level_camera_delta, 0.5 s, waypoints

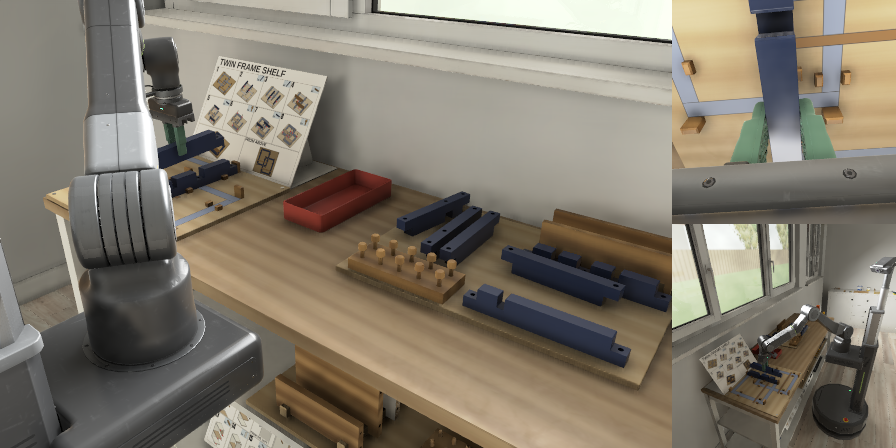R -384 483 1386, 4 100 4, -77 0 64, 24. Base. Camera 609, 0 44 90, 100 0 0

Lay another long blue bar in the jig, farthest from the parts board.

R499500501500500500476 B498590499
